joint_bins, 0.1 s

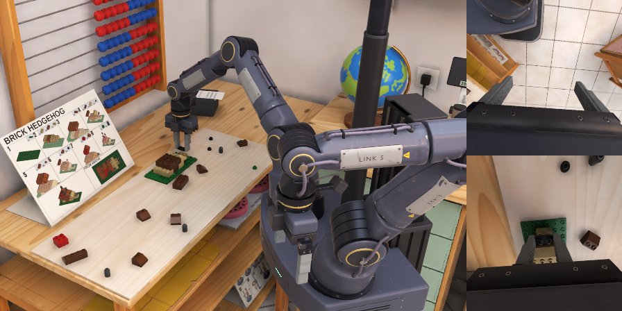R joints 71 41 11 69 -20 54 -99, 282 -689 63, 0 0 -100, -71 70 0, 31. L joints -14 -22 -5 121 -22 85 13, 241 269 338, 0 0 -100, 0 100 0, 110. Torso joints 534. Base. Camera 564 1016 1021, -23 -83 -50, -97 26 1

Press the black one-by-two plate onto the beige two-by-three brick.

128 129 128 128 128 127 128 0 128 128 128 128 128 128 128 255 128 128 128 128
